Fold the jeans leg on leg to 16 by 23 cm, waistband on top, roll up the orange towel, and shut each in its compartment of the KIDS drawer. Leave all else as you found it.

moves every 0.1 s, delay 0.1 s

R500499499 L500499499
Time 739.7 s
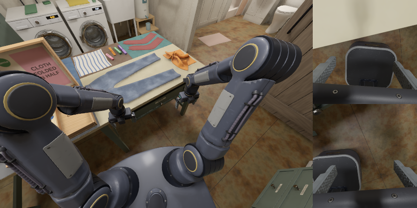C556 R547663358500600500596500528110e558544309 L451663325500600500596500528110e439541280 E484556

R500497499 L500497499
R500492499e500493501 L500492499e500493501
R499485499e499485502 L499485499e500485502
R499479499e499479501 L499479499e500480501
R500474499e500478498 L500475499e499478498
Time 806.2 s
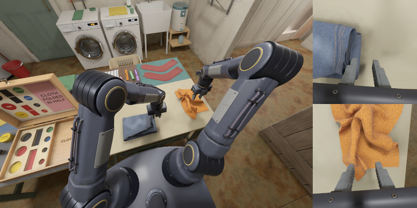C556 R568661371500600500596500528040e568549313 L499671340500600500598500522028e466556296 E484556

L489496494
L483496492
L478498489
L475501487
L476505487
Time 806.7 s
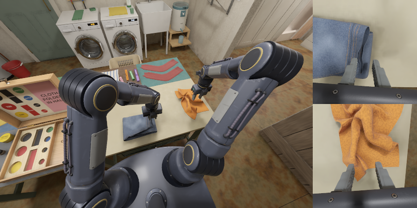C556 R568661371500600500596500528040e568549313 L491670337500600500598500522028e462553294 E484556

L481510489
L487515493
L493521496
L498524498
L507521500
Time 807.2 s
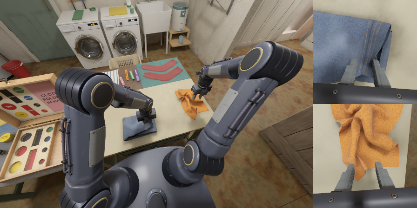C556 R568661372500600500596500528040e568549313 L484678333500600500598500522028e459553296 E484556

L514513502
L515499503
L511485503
L506477502
L504474503
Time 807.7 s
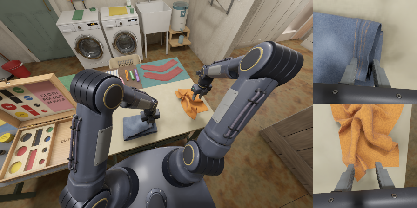C556 R568661371500600500596500528040e568549313 L490679335500600500598500521028e464556298 E484556

L506476504
L509478505
L513480507
L515482508
L514486508
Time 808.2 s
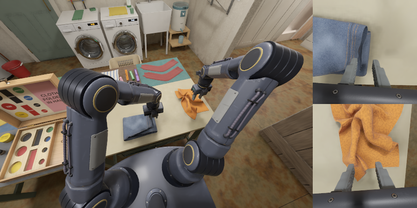C556 R568661371500600500596500528040e568549313 L495667338500600500598500521028e463552293 E484556

L511490506
hold
L501498500
hold
hold
B501496501
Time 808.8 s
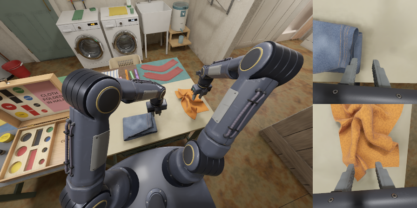C556 R568661371500600500596500528040e568549313 L499663341500600500598500522028e464552293 E484556

B501487501
B500474500
B500461500
B500450501
B500444501
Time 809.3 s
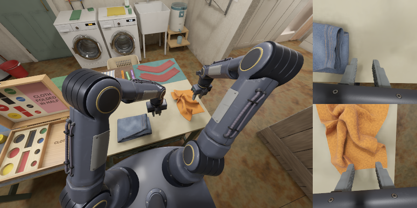C556 R568661372500600500596500528040e566549313 L499663341500600500598500521028e462552293 E484556

B500440500
B500438500
B500439501
B500446501
B500454501
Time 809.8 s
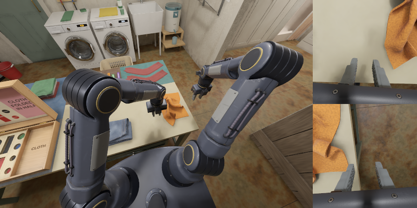C556 R568661371500600500596500528040e564549312 L499663341500600500598500521028e461552292 E484556

B500466500
B500478500
hold
hold
hold
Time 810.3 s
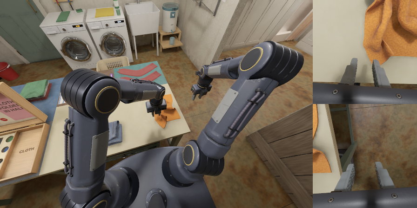C556 R567661371500600500596500528040e567549313 L498663341500600500598500522028e463552293 E484556

hold
hold
hold
hold
R499499499500499500506 L499499499500501500518
R496499501500497500500 L499500503500503500500
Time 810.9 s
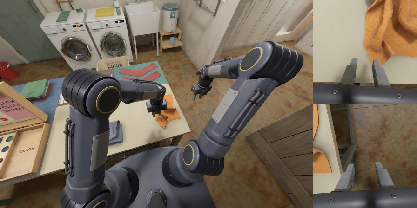C556 R568661371500600500596500528040e568549313 L499663341500600500598500522028e464552293 E484556

R493500503500494500500 L498500507500507500500
R488501505500489500500 L496501511500511500500
R485501506500486500500 L495501514500514500500
R484502507500485500500 L496501516500516500500
R484502508501484500500 L495501517501517500500
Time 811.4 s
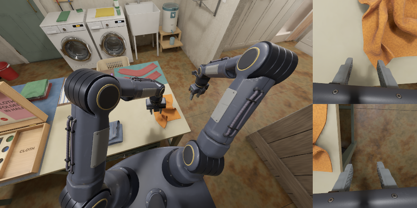C556 R564662374500600500591501542046e567550315 L498664346500600500600500506046e462555297 E484556

R484501508501484500500 L496501516501516500500
R483501508500484500500 L495501516500516500500
R484502508500485500500 L495501516500516500500
R485502508500485500500 L495501516500516500500
R484502507500484500500 L496501516500517499500
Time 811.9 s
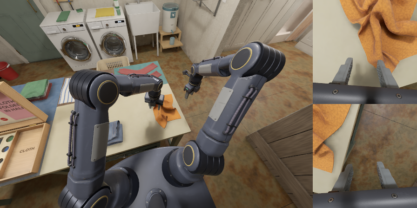C556 R555663379500600500575500566046e566553320 L495665355500600500597500476046e459560303 E484556

R484501508501484500500 L496501516500516499500
R483501508501484500500 L496501516500516500500
R484501507500484499500 L496501517501516500500
R485502507500485500500 L495501516501516500500
R484502508500485500500 L495501516501516500500
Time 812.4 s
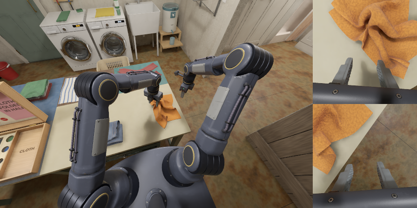C556 R547664383500600500552500585046e564556324 L494666364500600500585500448046e456566309 E484556

R484502508500485500500 L495501516500516500500
R484501507500485500500 L496501516500516500500
R484501508501484500500 L495501516500516500500
R484502508501484500500 L496501516500516500500
R484502508500485500500 L496501516501516500500
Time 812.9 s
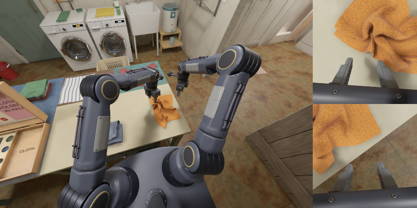C556 R539666388500600500525500597046e561560329 L491667374500600500566500425046e454573314 E484556

R484502507500485500500 L496501516501516500500
R484501508500484500500 L496501516500516500500
R485501507500485500500 L495501516500516500500
R484501508501485500500 L495501516500516500500
R484501507501485500500 L495501515500515500500
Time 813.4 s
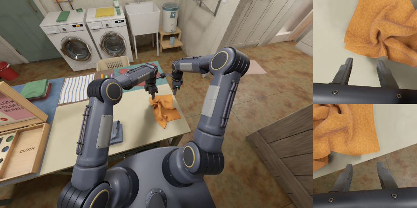C556 R531667393500600499497501600046e559564334 L489668383500600500540500409046e453582319 E484556

R486501506500487500500 L496501512501513500500
R491501504500491500500 L497500509501509500500
R496500501 L498499504500505500500
hold
R499499499
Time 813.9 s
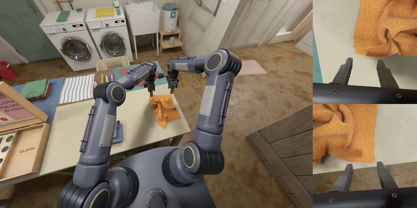C556 R525668396500600500477500597046e557567337 L488668389500600500521500402046e454588321 E484556

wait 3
L500499498
R500498498500499500500
hold
R499499498
hold
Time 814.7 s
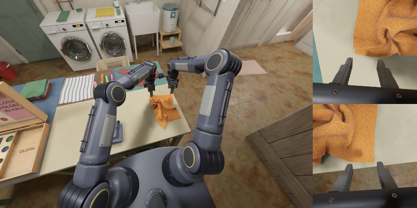C556 R525668396500600500477500597046e557567337 L488668389500600500521500402046e454588321 E484556

hold
R499505499 L499505499
R498512499499501499500 L499512499500501499500
R498519499 L498519500499501499500
R496524500498501499500 L498524500498501499500
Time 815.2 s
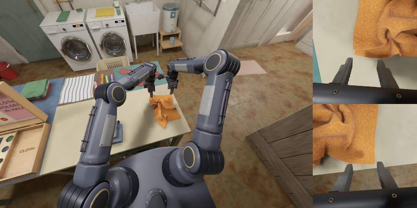C556 R525670396500600500477500597046e556569338 L488670389500600500521500402046e454590322 E484556

R497527500498501499500 L499527500498501499500
R496526500498501499500 L499526500498502499500
R497520499 L498521500
R498514499 L498514500
R499508499500500500500 L499507499500500500500
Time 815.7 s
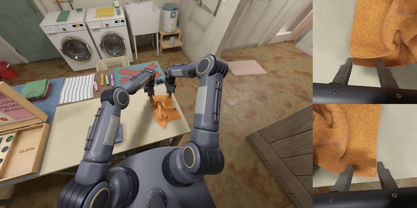C556 R523684396502600496479505598046e553577344 L488684390502600496518495402046e455600324 E484556

R499502499
hold
hold
hold
hold
R500500499 L499501499
